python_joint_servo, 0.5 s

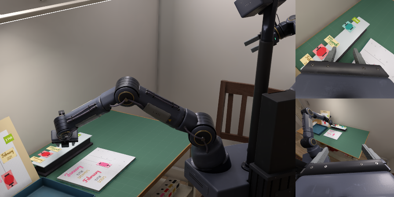R joints -8 -19 -15 95 36 86 103, 325 -201 504, 32 82 -47, 93 -36 0, 110. L joints 66 42 6 64 39 54 78, 456 660 102, 69 -17 -71, -24 -97 1, 54. Torso joints 509. Base. Camera -1284 1041 984, 85 -38 -35, -40 -91 2
right.servo_j([-0.140, -0.330, -0.262, 1.663, 0.625, 1.500, 1.798])
right.gripper.move(0.110)
left.servo_j([1.149, 0.726, 0.108, 1.117, 0.682, 0.939, 1.370])
left.gripper.move(0.054)
torso.move(0.509)
base.move(0.000, 0.000, 0.000)

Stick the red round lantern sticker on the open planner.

left.servo_j([1.035, 0.679, 0.025, 1.248, 0.868, 0.409, 1.687])
